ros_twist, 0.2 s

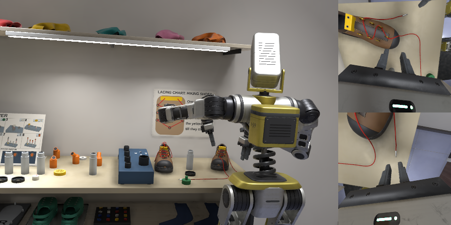R 330 -66 105, 17 7 -98, 36 -93 -1, 20. L 428 87 160, -10 -30 -95, -95 31 0, 32. Base. Camera -1269 656 554, 98 -17 -13, -17 -98 6

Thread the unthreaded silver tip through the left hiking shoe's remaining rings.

right_twist: {linear: {x: 0.063, y: 0.029, z: 0.166}, angular: {x: 0.07, y: -0.12, z: 0.46}}
right_gripper: {position: 0.013}
left_twist: {linear: {x: -0.130, y: 0.178, z: -0.002}, angular: {x: 0.23, y: -0.07, z: 0.12}}
left_gripper: {position: 0.032}
cmd_vel: {linear: {x: 0.000, y: 0.000}, angular: {z: 0.00}}
